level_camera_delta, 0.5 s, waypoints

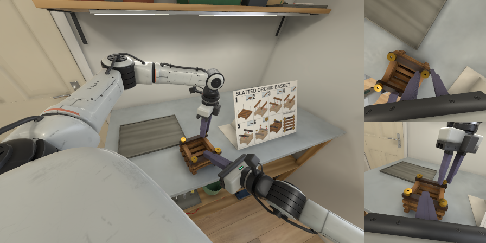R 103 423 294, -52 41 75, 82 -1 57, 0. L 108 420 422, 0 100 0, 51 0 86, 34. Base. Head 43 40. Camera 523, 0 64 77, 100 0 0

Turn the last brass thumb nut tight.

R501505500499500499500 L500501500500488500466 B500500500
